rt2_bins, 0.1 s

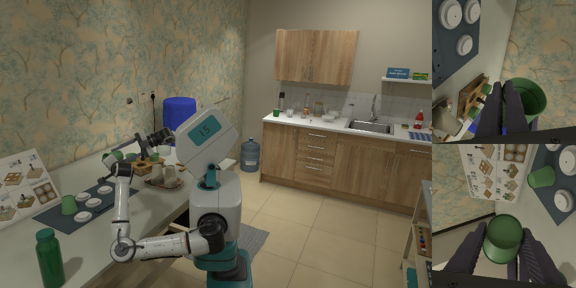R 520 -186 1351, 87 38 -32, -43 25 -87, 55. L 536 -132 1321, 51 -80 -31, 57 4 82, 6. Base. Camera 27 1178 1920, 1 -94 -34, -100 -2 2

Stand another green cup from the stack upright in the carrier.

0 128 128 128 128 127 128 150 128 128 128 128 128 128 255 128 128 128
